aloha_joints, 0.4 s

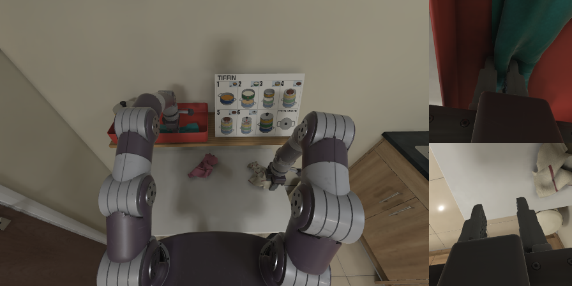R joints 15 26 31 103 -1 19 -103, 397 -278 234, 0 -1 -100, 100 0 0, 40. L joints 0 46 6 64 0 55 90, 616 193 374, 15 1 -99, 99 0 15, 14. Torso joints 829. Base. Head 0 48. Camera 23 0 953, 67 0 -74, 0 -100 0
[0.006, 0.804, 0.099, 1.118, -0.009, 0.967, 1.575, 0.15, 0.255, 0.451, 0.549, 1.798, -0.024, 0.340, -1.804, 0.42, 0.829, 0.000, 0.000, 0.000, -0.001, 0.838]

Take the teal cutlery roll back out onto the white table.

[0.004, 0.763, 0.104, 1.147, -0.010, 0.940, 1.578, 0.28, 0.255, 0.450, 0.549, 1.798, -0.024, 0.339, -1.804, 0.42, 0.829, 0.000, 0.000, 0.000, -0.002, 0.838]
